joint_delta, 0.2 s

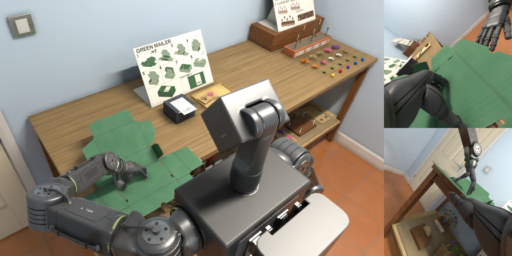R joints -7 42 -66 125 -44 -49 69, 281 -45 733, 33 16 -93, 83 41 37, 25, tips 47 87 62, 22 120 81, 4 129 85, -15 121 82, -33 103 72. L joints 81 34 -110 89 113 -35 -49, 494 51 814, 1 -1 -100, -6 100 -1, 81, tips 13 11 103, 18 -89 104, 3 -90 105, -11 -90 102, -24 -88 86. Torso joints 706. Base. Camera -186 364 1770, 56 -48 -67, -62 -79 5

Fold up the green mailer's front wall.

R525511500556557461454500t500500500i500500500m500500500r500500501 L501489490491493496512500t500500500i500500500m499501500 B500500500
